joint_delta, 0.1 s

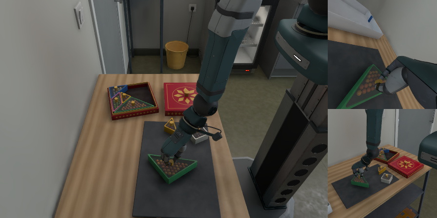R joints -24 69 105 -32 -6, 534 228 898, 5 -5 -100, 87 49 2, 3, tips 15 33 124, 16 58 125, 7 44 65. Torso joints 880. Base. Camera 604 692 1564, -6 -74 -67, -100 7 2

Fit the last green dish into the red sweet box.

R499501500502592497t501508498i501493498m500501498 B500500500
